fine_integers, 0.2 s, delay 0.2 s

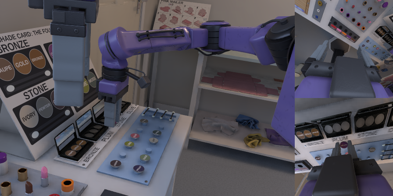R 448 -386 48, -1 0 -100, -40 -92 0, 25. L 513 0 294, 0 0 -100, 0 -100 0, 94. Base. Camera 480 336 409, -16 -92 -37, -99 13 10
44805,-38551,4759,-30729,6421,93,2507,51343,17,29413,-31412,-5,-29,9400,0,0,0

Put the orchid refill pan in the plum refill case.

50705,-36763,3625,-30772,6421,-33,2218,51341,17,29402,-31416,-4,-6,9400,14,-1,0
